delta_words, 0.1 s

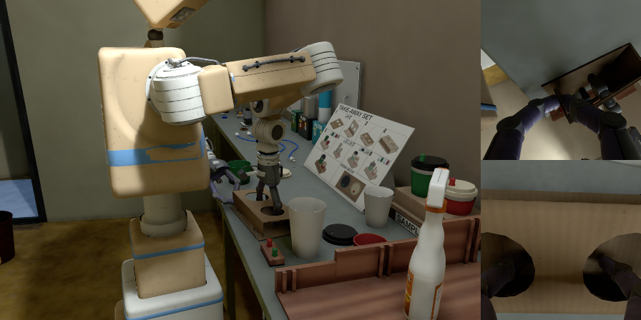R 66 470 990, -1 100 1, -34 -1 94, 87, tips 0 -52 146, 0 51 147. L -31 459 1067, 51 51 -69, 85 -42 32, 0, tips 0 6 146, 0 -8 146. Base. Camera 487, -1 30 95, 100 2 0

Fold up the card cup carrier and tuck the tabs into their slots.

R right 1 down 9 tipnear 1 close 3t500503501i500501501 L right 1 down 3 near 1 tipaway 1 tipleft 1t500476485i500531481
